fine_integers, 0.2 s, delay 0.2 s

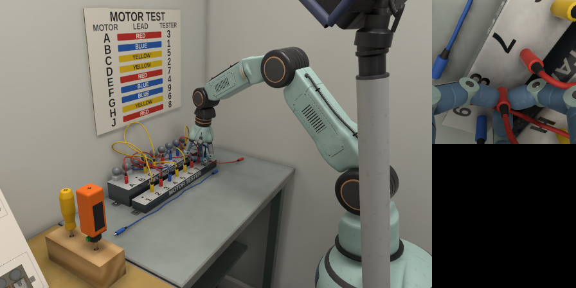R 564 -128 45, 12 0 -99, 99 1 12, 7, tips 0 -13 132, 9 6 132, -9 4 128. Base. Camera -106 853 587, 48 -80 -37, -85 -53 3
56381,-12824,4547,21481,21702,1322,696,0,-1328,13192,934,624,13167,-911,398,12820,0,0,0

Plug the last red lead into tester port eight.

56459,-12880,3046,21490,21745,1256,0,0,340,11956,-1035,-588,11265,1079,-579,11354,-4,-6,-1
